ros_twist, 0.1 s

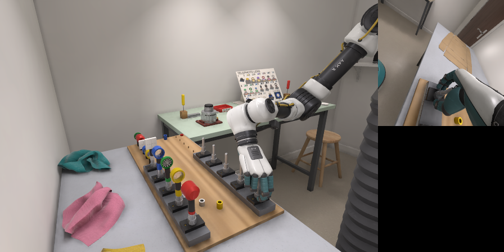R 468 -333 62, 0 0 -100, 57 82 1, 27, tips 15 26 124, 23 68 126, 6 68 125, -10 41 66, -21 39 60. Base. Camera 979 -102 459, -67 -66 -34, -69 72 -4

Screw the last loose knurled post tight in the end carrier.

twist: {linear: {x: 0.000, y: 0.000, z: 0.000}, angular: {x: 0.00, y: 0.00, z: 0.00}}
gripper: {position: 0.025}
thumb: {thumb_x: 0.001, thumb_y: 0.024, thumb_z: -0.001}
index: {index_x: 0.000, index_y: -0.024, index_z: 0.000}
middle: {middle_x: 0.000, middle_y: -0.027, middle_z: -0.001}
ring: {ring_x: 0.000, ring_y: 0.000, ring_z: 0.000}
little: {little_x: 0.000, little_y: 0.000, little_z: 0.000}
cmd_vel: {linear: {x: 0.000, y: 0.000}, angular: {z: 0.00}}
